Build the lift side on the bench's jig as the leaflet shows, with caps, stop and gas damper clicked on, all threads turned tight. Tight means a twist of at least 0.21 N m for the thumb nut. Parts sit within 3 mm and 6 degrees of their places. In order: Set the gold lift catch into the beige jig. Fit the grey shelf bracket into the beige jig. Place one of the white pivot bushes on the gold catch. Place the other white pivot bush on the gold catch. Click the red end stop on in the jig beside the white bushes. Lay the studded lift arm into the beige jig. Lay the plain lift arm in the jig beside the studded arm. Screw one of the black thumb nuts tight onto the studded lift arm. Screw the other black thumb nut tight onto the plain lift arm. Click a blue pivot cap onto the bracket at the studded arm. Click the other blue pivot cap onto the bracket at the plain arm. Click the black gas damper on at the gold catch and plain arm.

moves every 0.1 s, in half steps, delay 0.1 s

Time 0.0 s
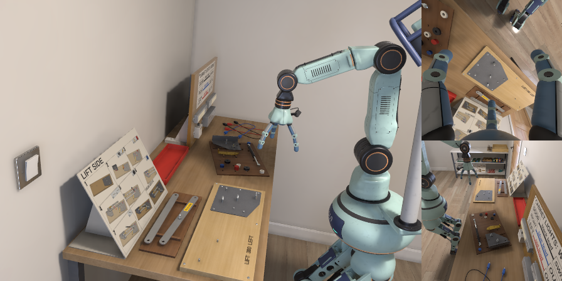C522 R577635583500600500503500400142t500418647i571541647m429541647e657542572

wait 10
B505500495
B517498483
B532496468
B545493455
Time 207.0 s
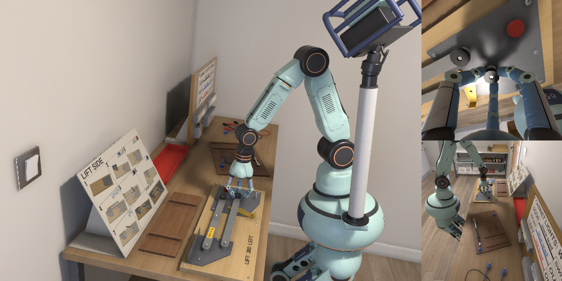C522 R544685565500600499592501538026t500479646i518510646m485514646e593551576

Rt500494500i506503500m492500501
hold
Rm497499501
R500494500
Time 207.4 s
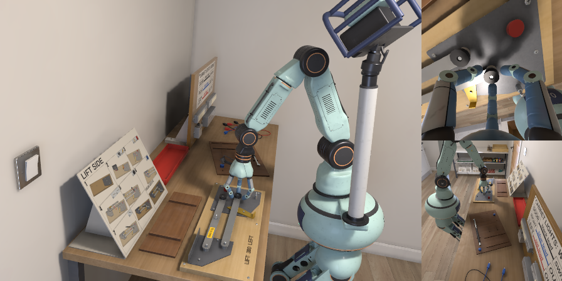C522 R544685565500600499592501538037t500473646i523513646m478515646e593551576

R500484502
R498472512500494500500
R497462526500486500500t500502500i499499500m502499500
R492462549500476500500t500503499i496498499m505497498
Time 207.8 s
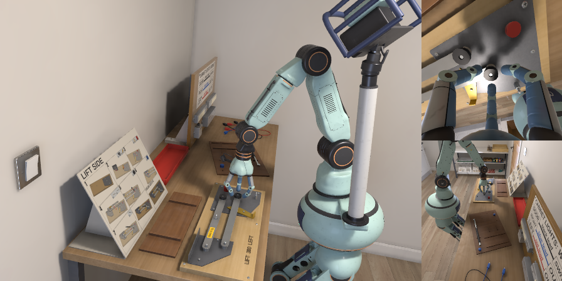C522 R544682566500600499592501540040t500472646i524514646m476514647e596550576

R488468573500464500500t500501500i500500501m501499500
R486480591502454500500t500504499i495497499m506497498
R484490603502450500500t500514495i484491492m517490492
R483498609502446500500t500501500i498499500m501499500
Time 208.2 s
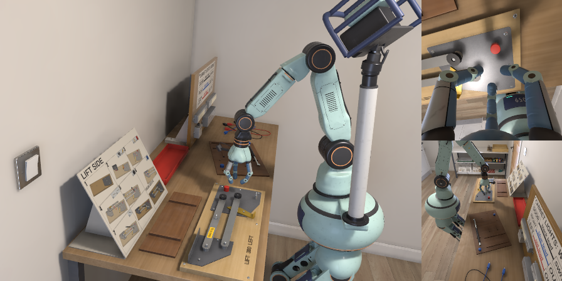C522 R542675577500600498582501558035t500474646i523513646m479512646e600548581

R483500609502444500500t500507498i490494496m510494496
R482500611502444500500t500494503i508504504m491505504
R482502611502444498500m493504503
R482502611504444501500
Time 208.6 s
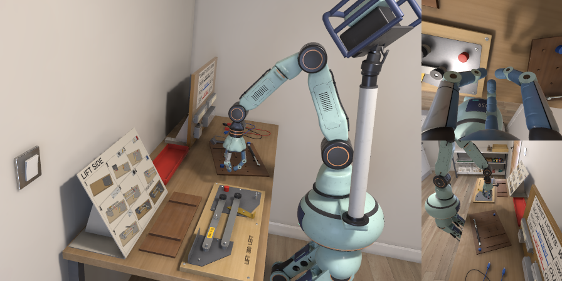C522 R537674603500600498548502588015t500482644i513507643m488507643e596550588

R482502611504444501500
R485504607502446500500i501501501
R484512601502448500500
R484524591502454500500
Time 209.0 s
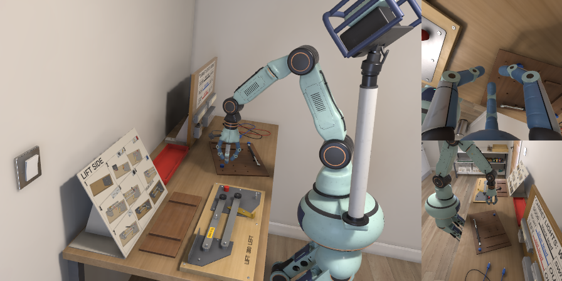C522 R534675627500600499509501600031t500477646i521512646m480511646e591555597

R490536573502464498500
R492542549502476500500
R495542527502486500500
R500532510502492500500
